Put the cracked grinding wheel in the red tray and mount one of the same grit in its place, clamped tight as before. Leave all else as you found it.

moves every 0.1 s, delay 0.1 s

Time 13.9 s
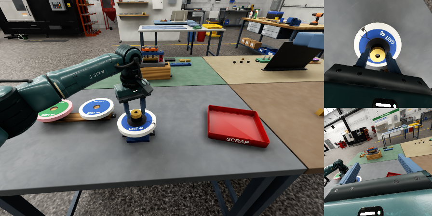C536 R576518327472506596596506528110e616585271 L477589360499600501404500473047e426545305 E496536

L500500500500551500500
L500500500500540500500
L500500500500523500500
L500500500500508500500
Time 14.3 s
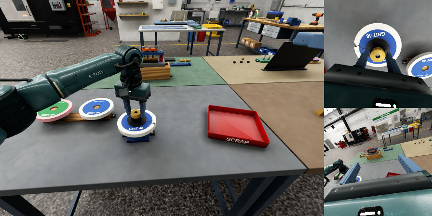C536 R576518327472506596596506528110e616585271 L477590360499600501407499536047e425544305 E496536

L500500500
hold
L500500500500497500460
L500500500500484500460
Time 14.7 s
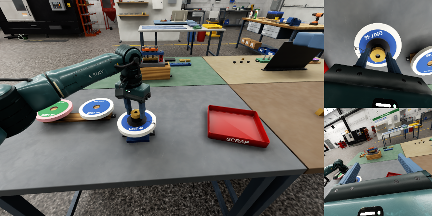C536 R576518327472506596596506528110e616585271 L477590360499600501409499542047e425544305 E496536

L500500500500468500460
L500500500500453500500
L500500500500444500500
L500500500500441500500e500505499
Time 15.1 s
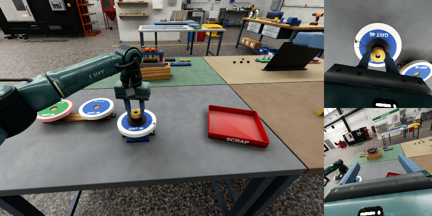C536 R576518327472506596596506528110e616585271 L477590360500600501400500500039e426545305 E496536

L499500500501440500500
L499500500501440500500
L499500500500440500500
L499500500500440500500
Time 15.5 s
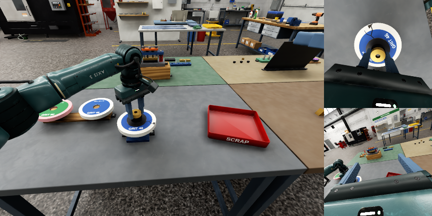C536 R576518327472506596596506528110e616585271 L477589359499600501437500422039e426546305 E496536

L499500500501440500500
L499500500501440500500
L499500499500440500500
L499500499500440500500
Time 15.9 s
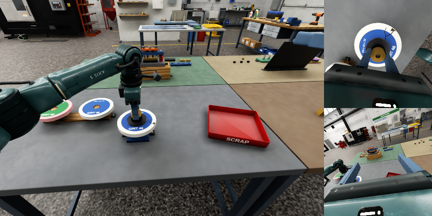C536 R576518327472506596596506528110e616585271 L477589360500600501522501402038e426546305 E496536

L499500499500440500500
L499500499500440501500
L499500499500441501500
L499500499500441500500
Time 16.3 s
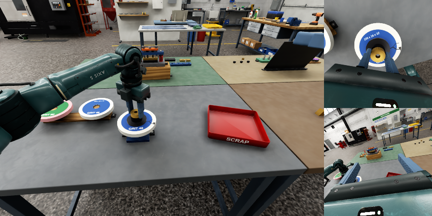C536 R576518327472506596596506528110e616585271 L477589360500600501590501456038e426547305 E496536

L499500499500441500500e501507500
L499500499500440500500
L500500499500439500500
L500500499500440500500
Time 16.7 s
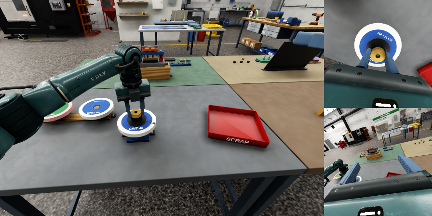C536 R576518327472506596596506528110e616585271 L477589360500600501591500542038e427549305 E496536

L500500499500441500500
L500500499500440500500
L500500499501442500500
L500500499501449500500
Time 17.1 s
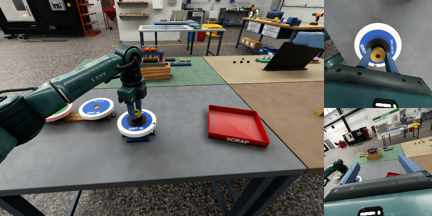C536 R576518327472506596596506528110e616585271 L477589360500600501524500597038e427550305 E496536

L500500499500460500500
L500500500500476500500
hold
hold
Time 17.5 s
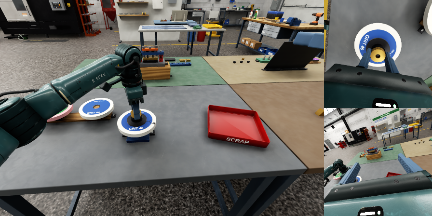C536 R576518327472506596596506528110e616585271 L477589360500600501465499594038e427552305 E496536

hold
L500500500500516500510
L500500500500534500509
L500500500500547500500
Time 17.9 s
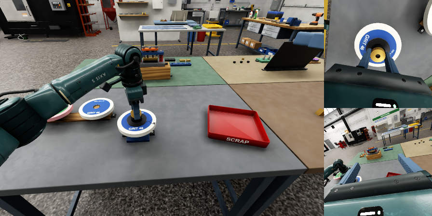C536 R576518327472506596596506528110e616585271 L477589360500600500480499598045e427551305 E496536

L500499500500555500500
L500499500500559500500
L500500500500560501500
L500500500500559500500
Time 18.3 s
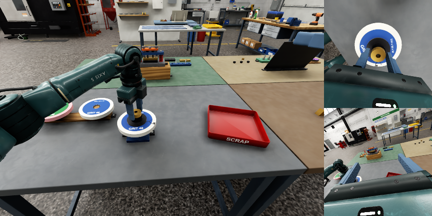C536 R576518327472506596596506528110e616585271 L477589360500600501549500587047e427550305 E496536

L500500500500560500500
L500500500500560500500
L500500500500560500500
L500500500499559500500
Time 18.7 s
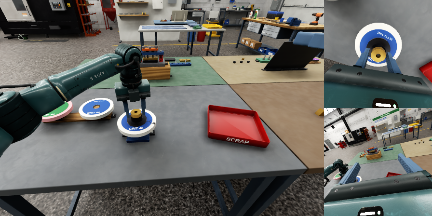C536 R576518327472506596596506528110e616585271 L477589360499600501599501516047e426548305 E496536

L500500500499560500500
L501500500500559500500
L500500500500559500500
L500500500500560500500
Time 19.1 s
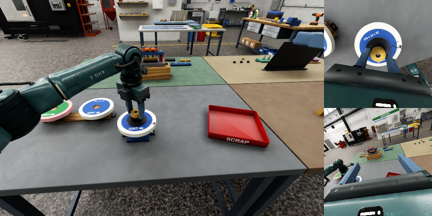C536 R576518327472506596596506528110e616585271 L477589360499600501575501433047e426547305 E496536

L500500500500560500500
L500500500500559500500
L500500500499560500500
L500500500499560500500
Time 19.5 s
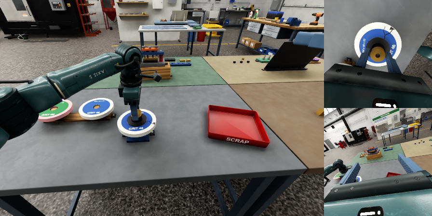C536 R576518327472506596596506528110e616585271 L477589360499600501495501400047e426546305 E496536

L500500500500560500500
L500500500500560500500
L500500500500559500500
L500500500500560500500
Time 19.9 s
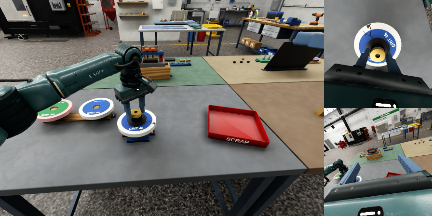C536 R576518327472506596596506528110e616585272 L477589360499600501413500452047e426545305 E496536

L500500500500558500500
L500500500500551501500
L500500500500541501500
L500500500499524500500
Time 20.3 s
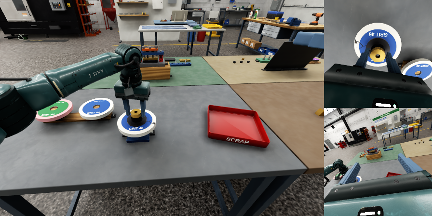C536 R576518327472506596596506528110e616585271 L477589360499600501402499522047e425544305 E496536

L500500500
L500500500500501500500
hold
hold
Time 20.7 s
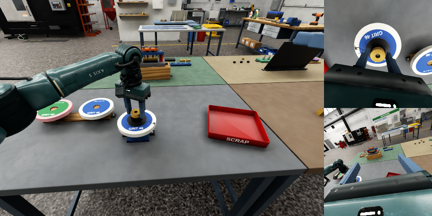C536 R576518327472506596596506528110e616585271 L477589360499600501409499542047e426544305 E496536

L500500500500483500460
L500500500500466500460
L500500500500453500460e501504501
L500500500500445500461
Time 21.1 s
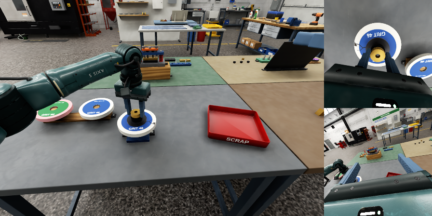C536 R576518327472506596596506528110e616585271 L477589360499600501402499519039e426544305 E496536

L500500500501441500500
L500500500501440500500
L499500500500440500500
L499500500501440500500
